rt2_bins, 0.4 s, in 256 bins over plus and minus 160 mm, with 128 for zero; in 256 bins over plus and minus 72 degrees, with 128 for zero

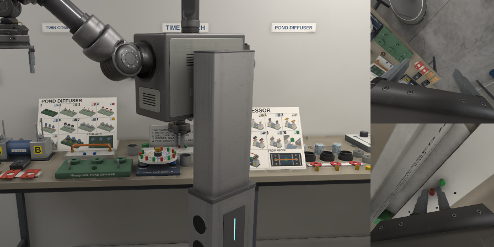R 516 -328 36, 0 0 -100, -94 -33 0, 23. L 417 477 481, 0 0 -100, 0 100 0, 110. Base. Camera -899 822 587, 74 -63 -23, -64 -77 0

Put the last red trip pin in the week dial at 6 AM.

0 128 128 127 128 128 128 255 128 128 128 128 128 128 0 128 128 128
